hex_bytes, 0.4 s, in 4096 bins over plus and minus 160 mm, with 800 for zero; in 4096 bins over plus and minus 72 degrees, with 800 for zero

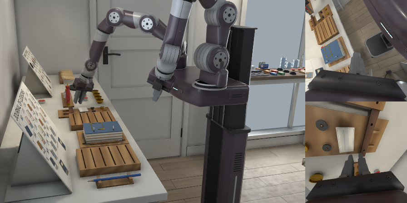R -385 508 1688, -35 93 9, -78 -24 -57, 17. L 24 353 1254, -19 85 49, 89 36 -28, 0. Base. Camera 1426, 1 28 96, 100 -3 0

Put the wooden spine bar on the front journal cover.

89297D6F69398DC960D18800800800800800800FF4800800800
